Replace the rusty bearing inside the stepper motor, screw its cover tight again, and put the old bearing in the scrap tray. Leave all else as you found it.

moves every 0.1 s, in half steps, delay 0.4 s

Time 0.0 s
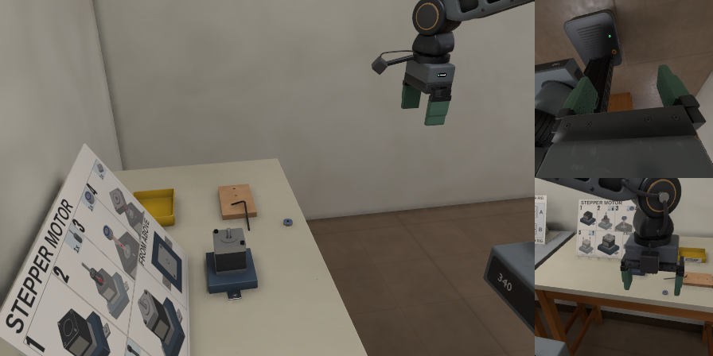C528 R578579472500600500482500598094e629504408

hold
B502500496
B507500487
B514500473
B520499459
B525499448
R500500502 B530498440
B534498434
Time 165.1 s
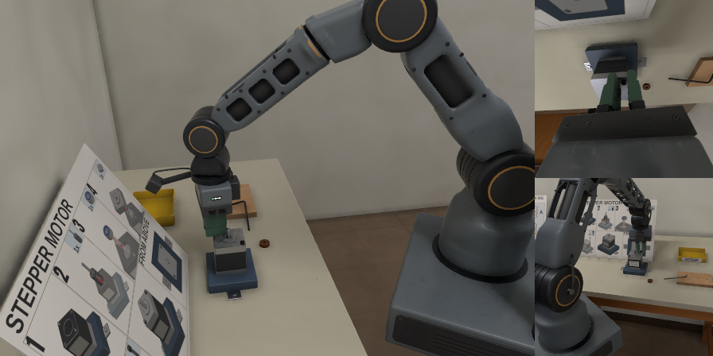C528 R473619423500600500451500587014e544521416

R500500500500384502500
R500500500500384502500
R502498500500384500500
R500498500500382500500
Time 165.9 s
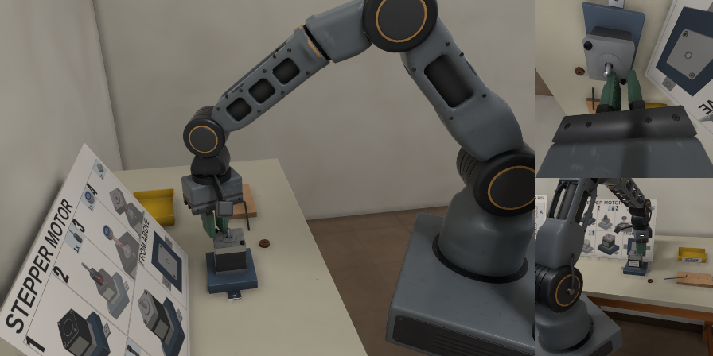C528 R473618423500600500426500433014e544521416

R500500500500548500500
R500500500500596500500
R500500500500614500500
R500500498500618500500
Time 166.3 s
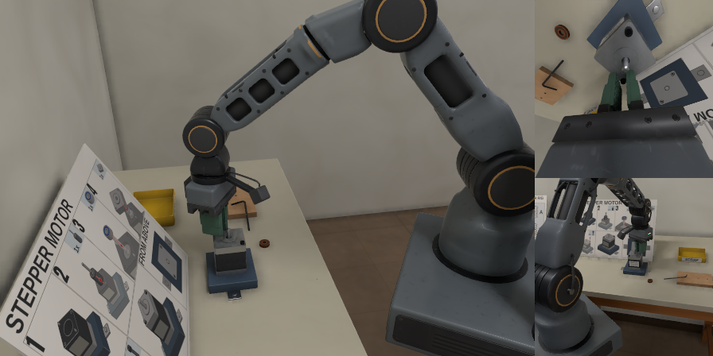C528 R473619423500600500466500406007e544521416

R500500498500618500500
R500500498500616500500
R500500498500616500500
R498500498500616500500
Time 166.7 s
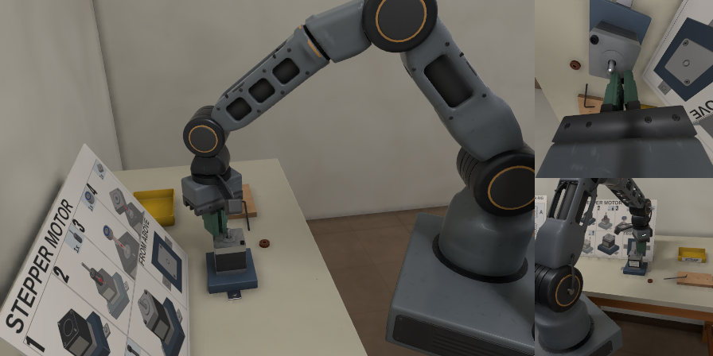C528 R473619423500600500409500459006e544521417

R498500498500616500500
R498500498500616500500
R498500498500616500500
R498500498500616500500
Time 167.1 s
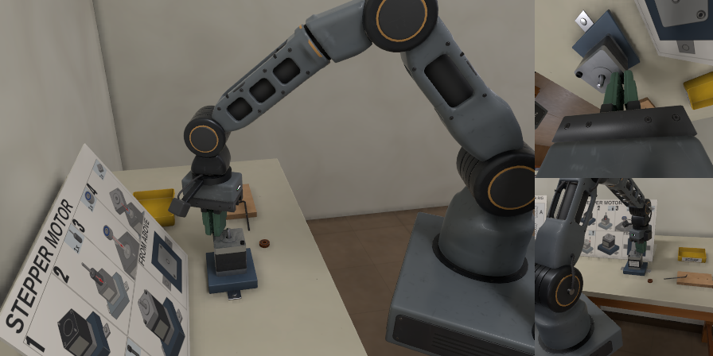C528 R473619423500600500411500545006e544521417

R498500498500616500500
R498500500500616500500
R498500500500616500500
R498500500500616500500
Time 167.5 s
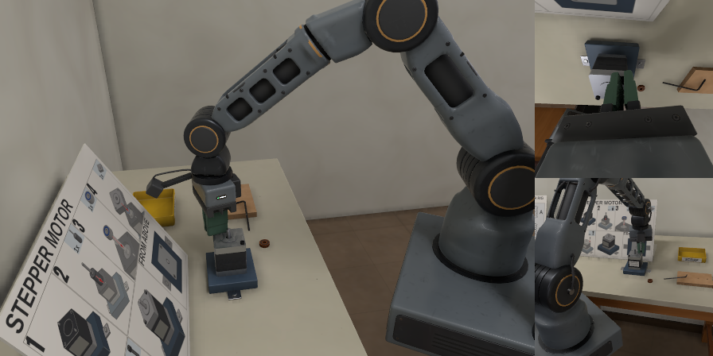C528 R474619423500600500479500598006e544521416

R498500500500616500500
R498500500502616500500
R498500500502616500500
R498500500500616502500
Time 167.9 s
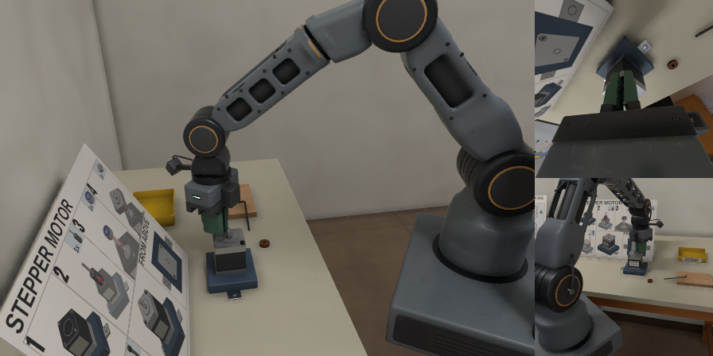C528 R473619423500600500563500577006e544521416

R498500500500616502500
R498500500500616500500
R498500500500616500500
R500500500500616500500
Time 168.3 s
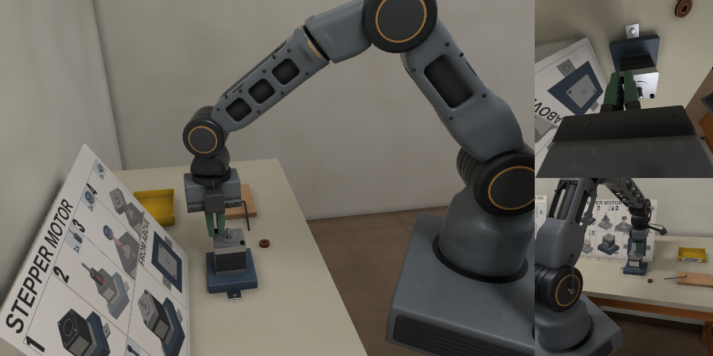C528 R473619423500600500599500488006e544521416

R500500500500616500500
R500500500500608500510
R500500500500568500508
R500500500500526500500
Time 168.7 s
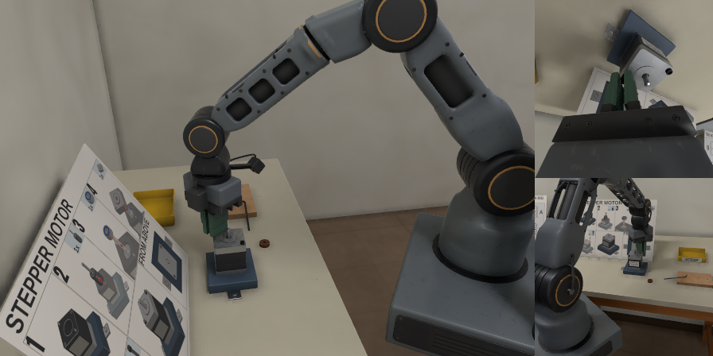C528 R473619423500600500562500422006e544521416

R500500500500506500500
hold
hold
hold
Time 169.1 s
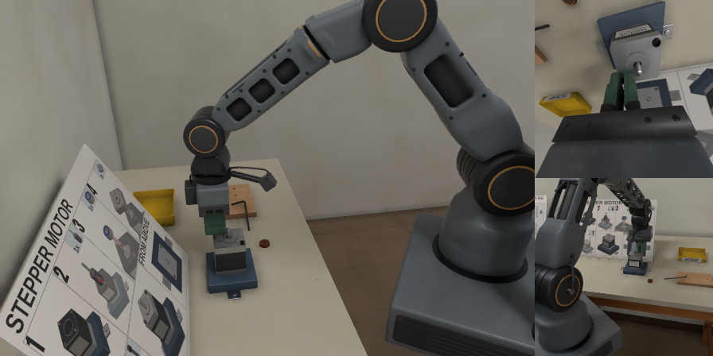C528 R473619423500600500513500401009e544521417

hold
R500500500500450500500
R500500500500400500500
R500500500500384500500
R500500500500384500500
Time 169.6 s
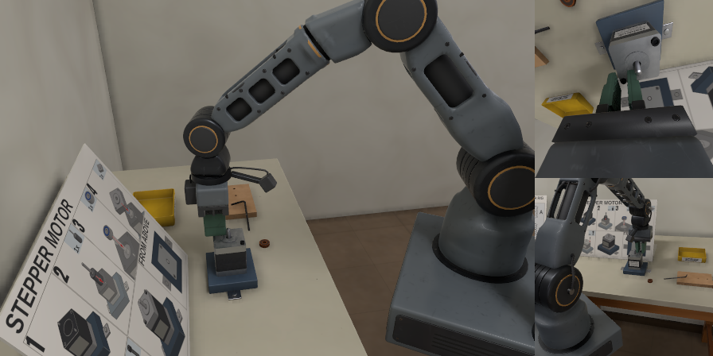C528 R473619423500600500513500401014e544521417

R500500500500384500500
R500500500500382500500
R500500500500384500500
R500500500500384500500
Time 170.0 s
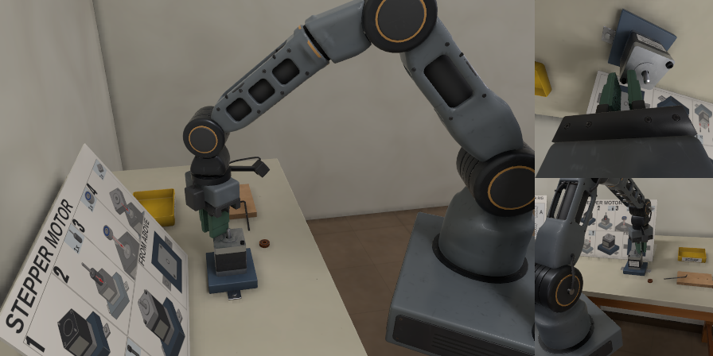C528 R473619423500600500581500442014e544521416

R500500500500382500500
R500500500500382500500
R500500500500384500500
R500500500500384500500
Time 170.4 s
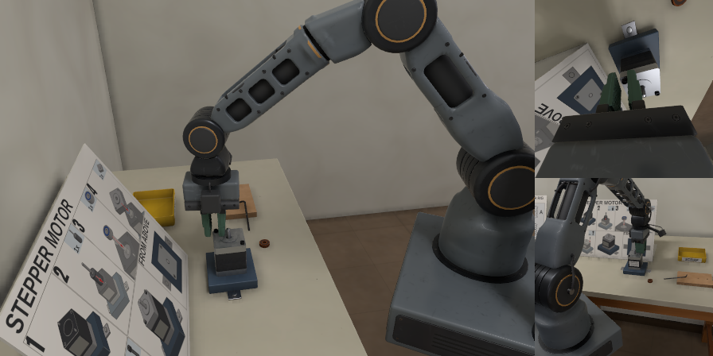C528 R473619423500600500592500538014e544521416

R500498502500384500500
R500498502500384500500
R500500500500382500500
R500500500500382500500
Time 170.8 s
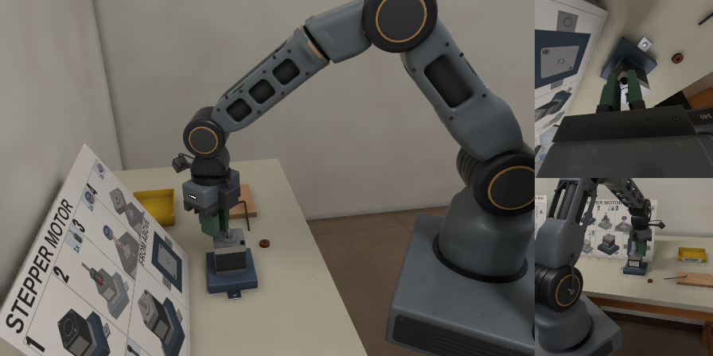C528 R473619423500600500538500592014e544521416

R500500500500384500500
R500500500500384500500
R500500500500382500500
R500500500500382500500
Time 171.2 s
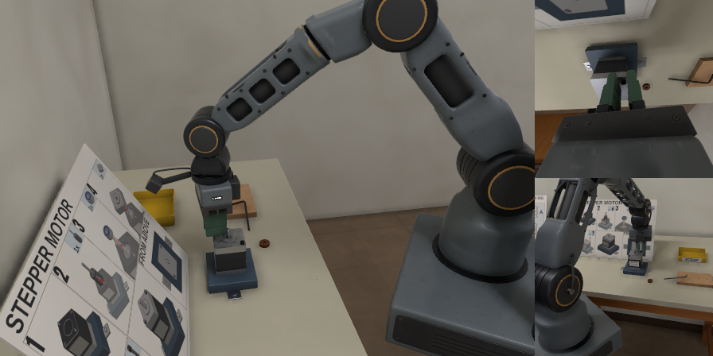C528 R473619423500600500451500587014e544521416

R500500500500384500500
R500500500500384500500
R500500500500384500500
R500500500500382500500
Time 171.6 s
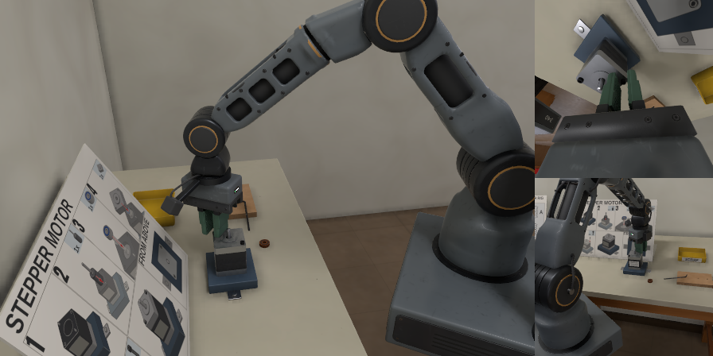C528 R473619423500600500400500505014e544521416

R500500500500382500500
R502500500500392500486
R502500500500436500500
R500498500500488500500
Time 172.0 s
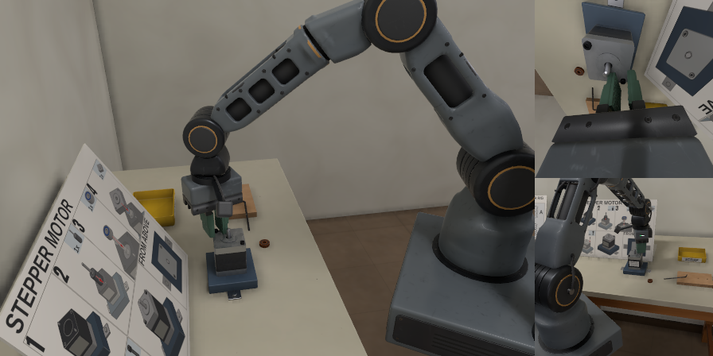C528 R473619423500600500426500433014e544521416

R500498500500548500500
R500500500500596500500
R500500500500614500500
R500500498500616500500
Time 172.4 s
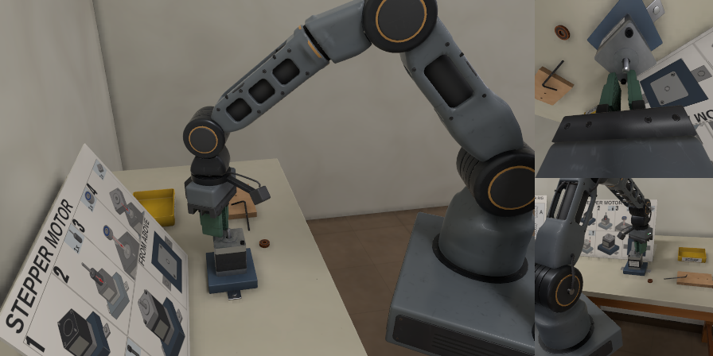C528 R473619423500600500466500406014e544521416

R500500498500616500500
R500500498500616500500
R498500498500616500500
R498500498500616500500
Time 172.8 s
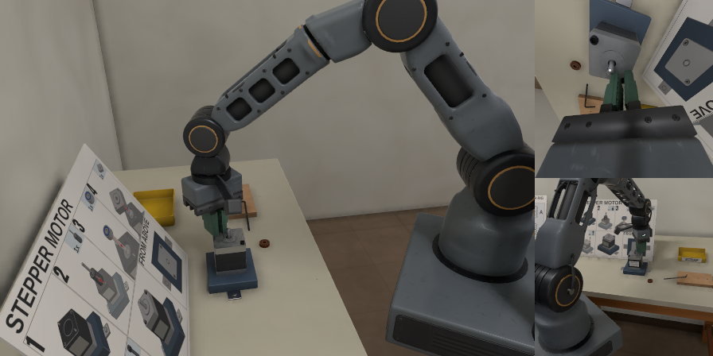C528 R473619423500600500409500459007e544521417

R498500498500616500500
R498500498500616500500
R498500500500616500500
R498500500500616500500
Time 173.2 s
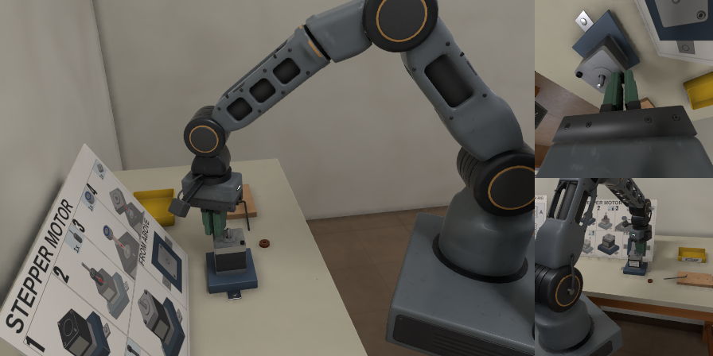C528 R473619423500600500416500555007e544521416

R498500500500616500500
R498500500500616502500
R498500500500616502500
R498500500500616500500
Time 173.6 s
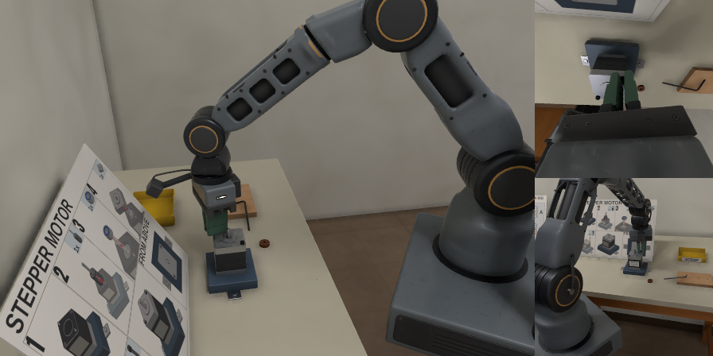C528 R473619423500600500479500598007e544521416

R498500500500616500500
R498500500500616500500
R498500500500616500500
R498500500500616500500
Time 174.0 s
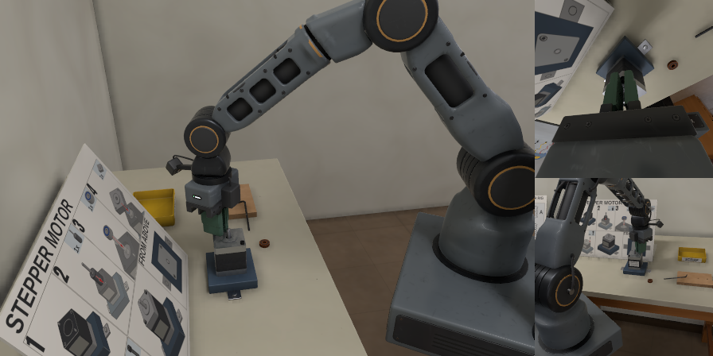C528 R473619423500600500572500570007e544521416

R498500500500616500500
R498500500500616500500
R498500500500616500500
R498500500500616500500
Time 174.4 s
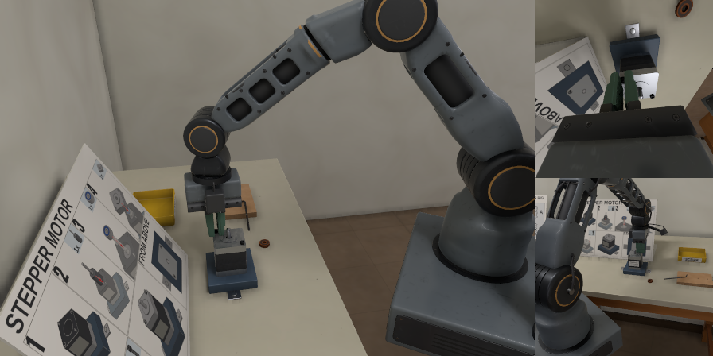C528 R473619423500600500600500499007e544521416

R500500500500616498500
R500500500500608498510
R500500500500568500508
R500500500500526500500
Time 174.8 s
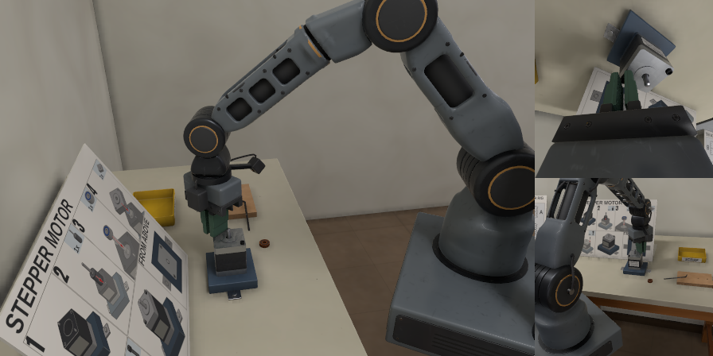C528 R473619423500600500553500415007e544521417

R500500500500506500500
hold
hold
hold
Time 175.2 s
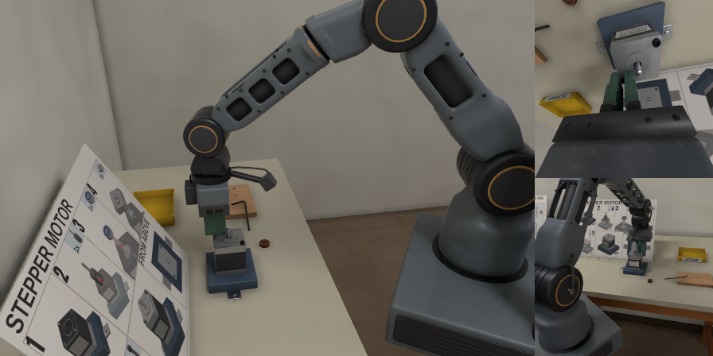C528 R473619423500600500513500401014e544521417

hold
R500500500500450500500
R500500500500400500500
R500500500500386500500
R500500500500384500500
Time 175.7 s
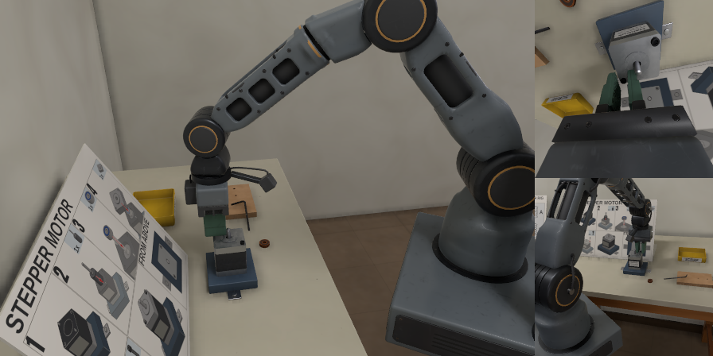C528 R473619423500600500513500401015e544521417

R500500500500382500500
R500500500500382500500
R500500500500384500500
R500500500500384500500
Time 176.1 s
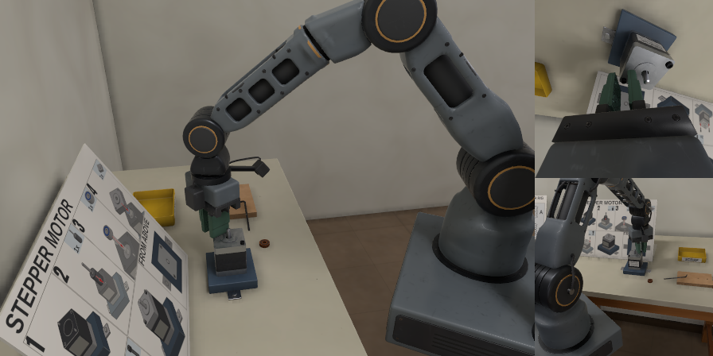C528 R473619423500600500581500442015e544521416

R500500500498382500500
R500500500498384500500
R500500502500384500500
R500500500500382500500
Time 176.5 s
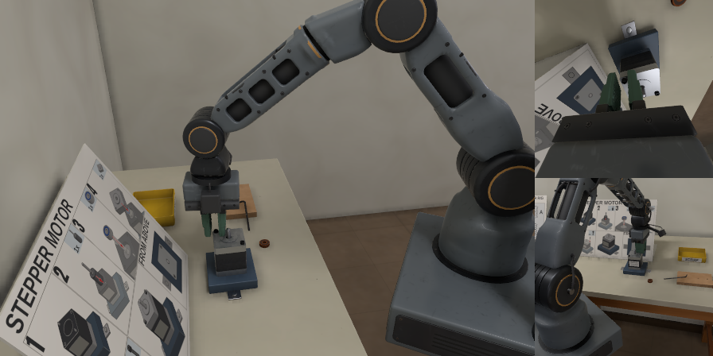C528 R473619423500600501596500528015e544521416

R500500500500382500500
R500500500500384500500
R500500500500384500500
R500500500500384500500
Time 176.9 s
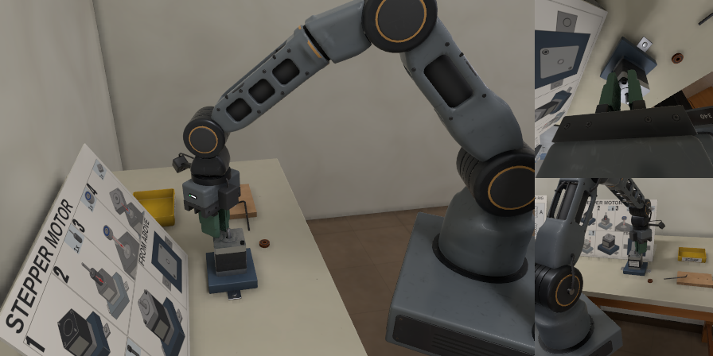C528 R473619423500600500538500593015e544521416

R500500500500384500500
R500500500500382500500
R500500500500382500500
R500500500498384500500
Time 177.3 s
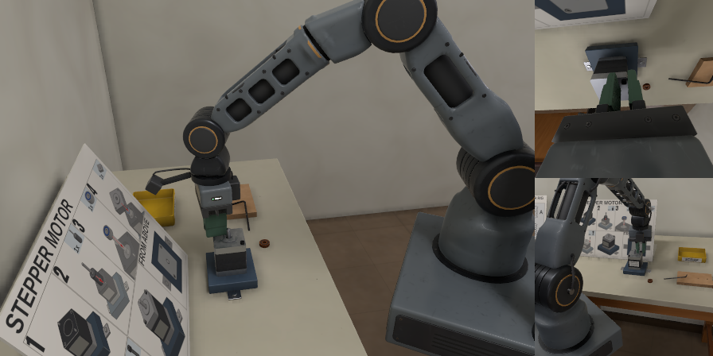C528 R473619423500600500451500587015e544521416

R500498500498384500500
R500498502500384500500
R500500500500382502500
R500500500500382502500
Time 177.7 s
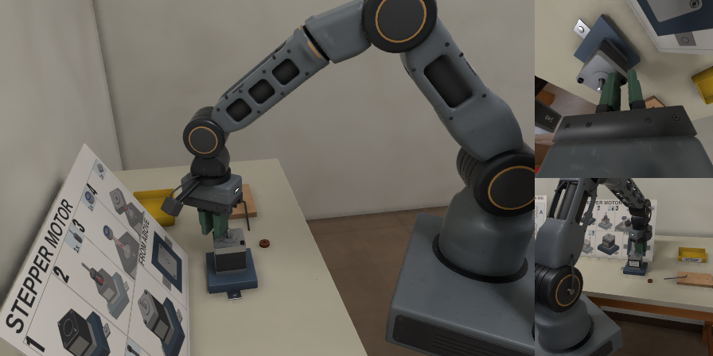C528 R473619423500600500401500516015e544521416

R500500500500384500500
R500500500500392500485
R500500500500436500500
R500500500500490500500
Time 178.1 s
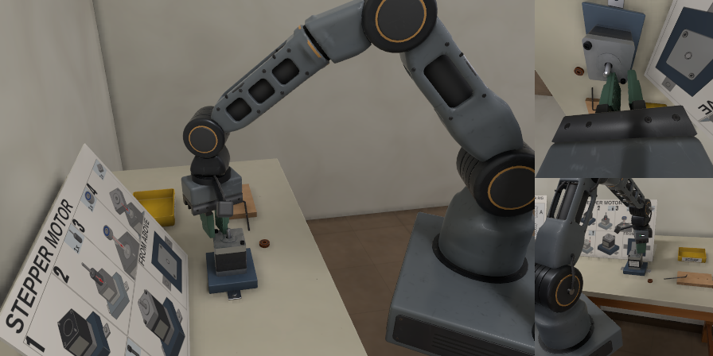C528 R473619423500600500426500433015e544521416

R500500500500548500500
R500500500500594500500
R500500500500614500500
R500500498500616500500
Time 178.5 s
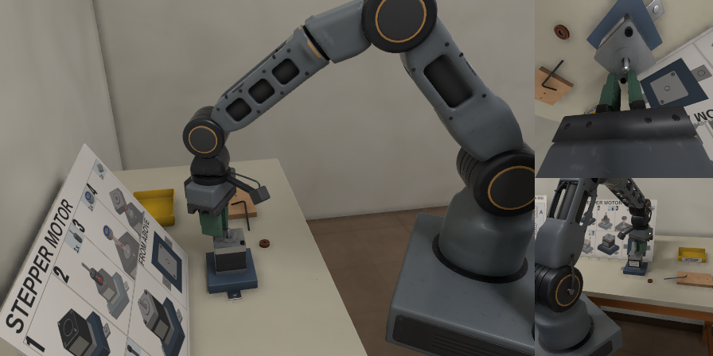C528 R473619423500600500466500406008e544521416

R500500498500616500500
R500500498500616500500
R500500498500616500500
R498500498500616500500
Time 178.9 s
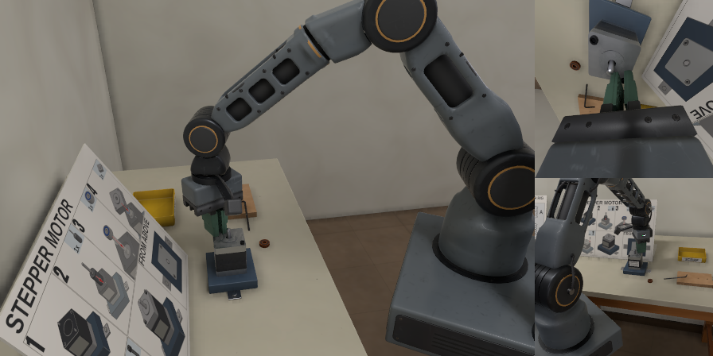C528 R473619423500600500409500459006e544521417

R498500498500616500500
R498500498500616500500
R498500498500616500500
R498500498500616500500
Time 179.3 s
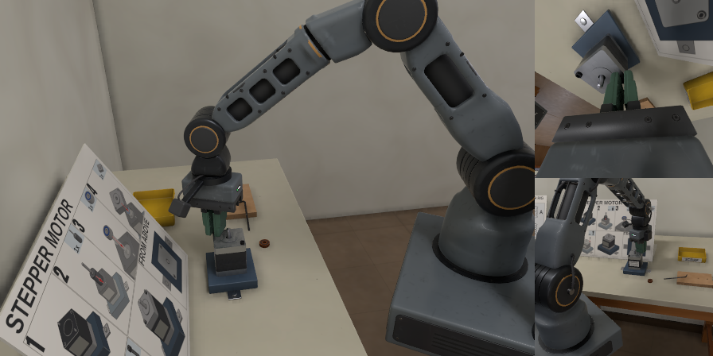C528 R473619423500600500411500545006e544521416

R498500498500616500500
R498500500500616502500
R498500500500618502500
R498500500500618500500
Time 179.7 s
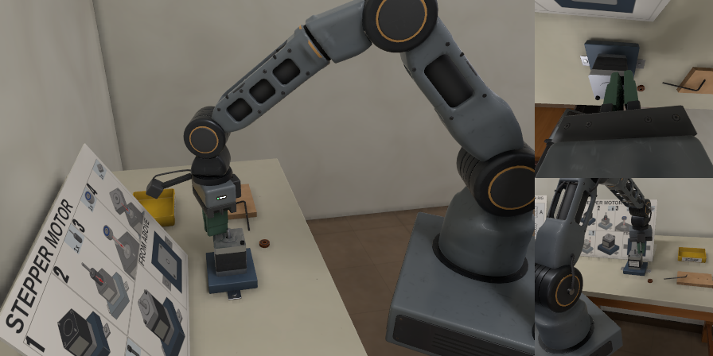C528 R474619423500600500479500598006e544521416

R498500500500616500500
R498500500500616500500
R500500498500618500500
R500500498500618500500
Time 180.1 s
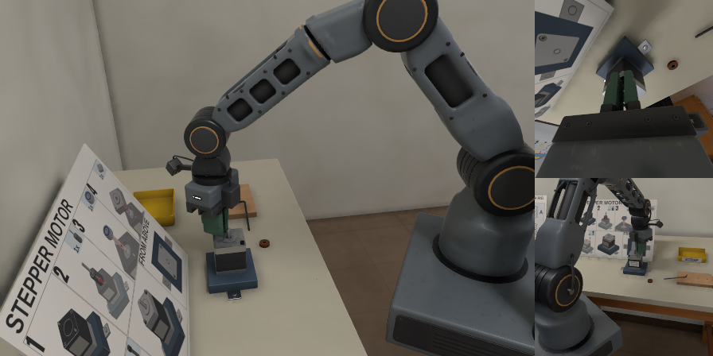C528 R473619423500600500571500570007e544521416

R500500498500616500500
R498500500500616500500
R498500500500618500500
R498500500500618500500
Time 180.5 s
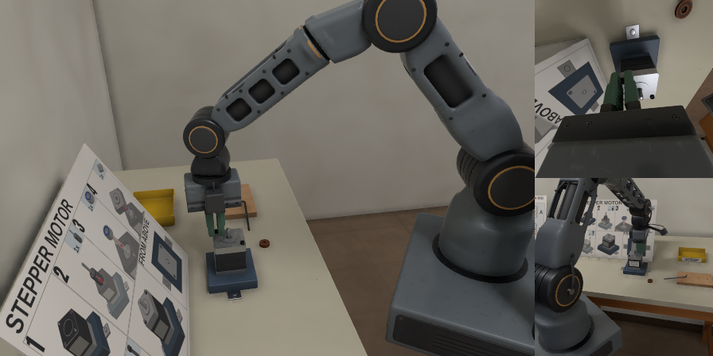C528 R473619423500600500599500488007e544521416

R498500500502616500500
R500500500502608500510
R500500500500570500508
R502500500500528500500
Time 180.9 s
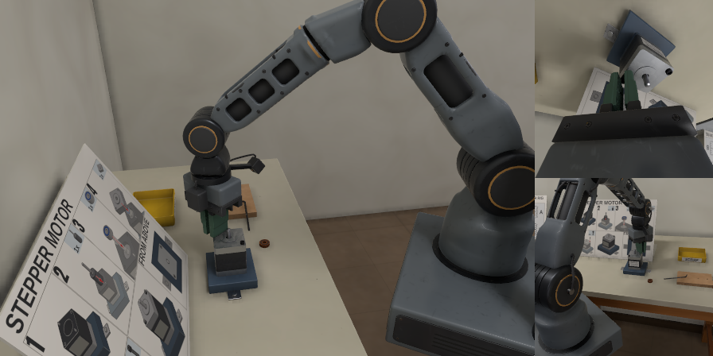C528 R473619423500600500562499421006e544521417

hold
hold
hold
hold
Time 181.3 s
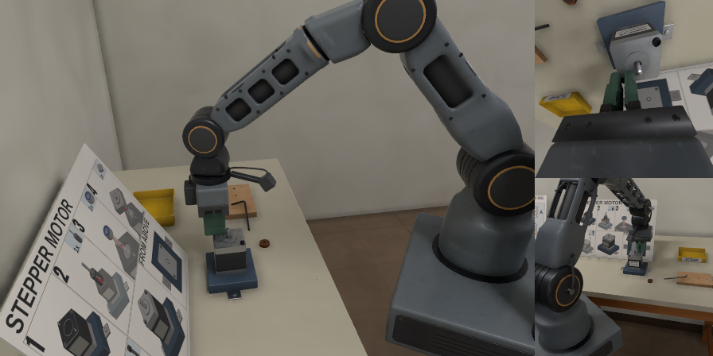C528 R473619423500600500513500401013e544521416

hold
R500490500
R503478504500500500523
R523466521500498500500
R546464540500496500500
R560476554500494500500
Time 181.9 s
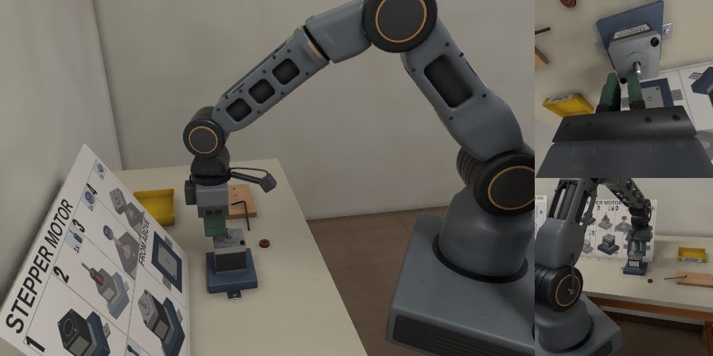C528 R473617423500600500513500401014e544520416

R565496559500494500500
R558526552500494500500
R546556540500494500500
R528578526500494498500
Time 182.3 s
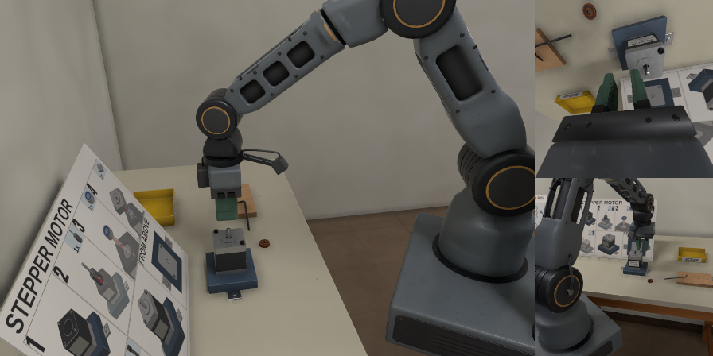C528 R482611431500600500515500401032e553515419

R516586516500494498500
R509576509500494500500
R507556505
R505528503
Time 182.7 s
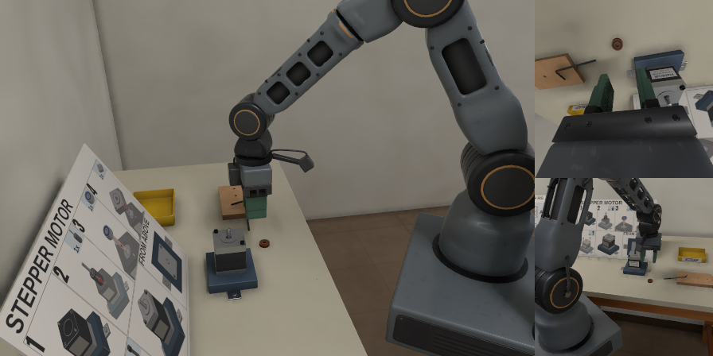C528 R492622440500600500520500402037e553515423

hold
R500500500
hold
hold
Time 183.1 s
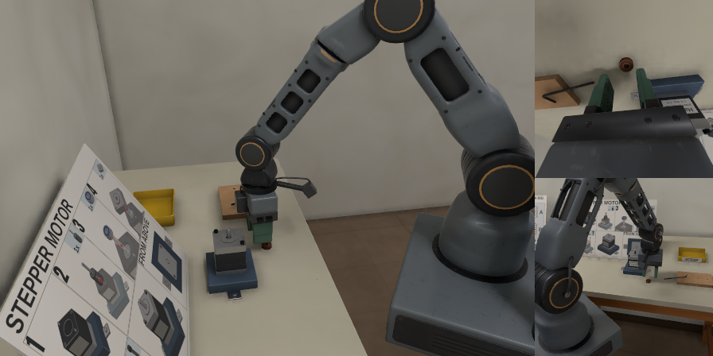C528 R494635441500600499523499403037e547520426

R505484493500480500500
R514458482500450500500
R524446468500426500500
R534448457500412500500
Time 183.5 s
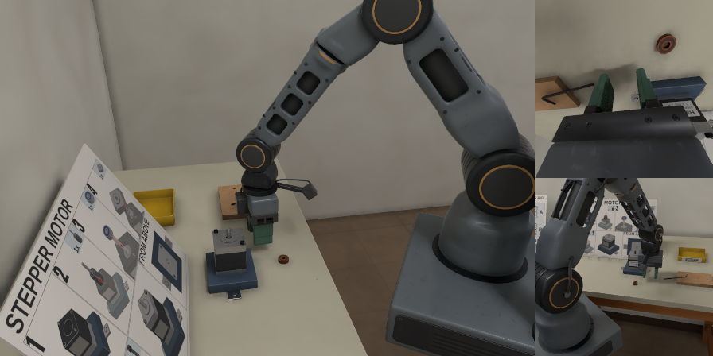C528 R494635441500600500523499403037e547520426

R536478455500406500500
R533518459500406500500
R519546475500414500500
R507558491500426500500
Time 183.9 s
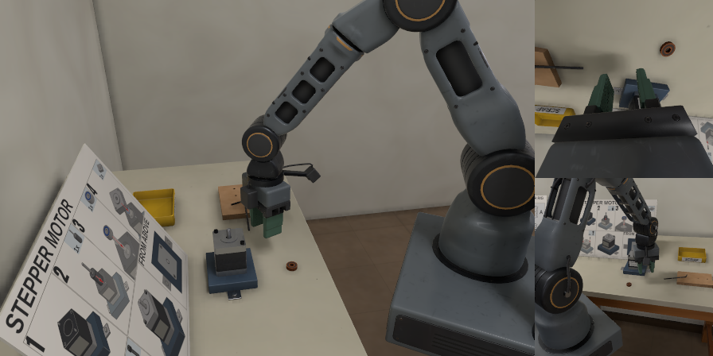C528 R499625435500600500568500427037e556513421

R502544498500452500500
R500518500500480500500
hold
hold
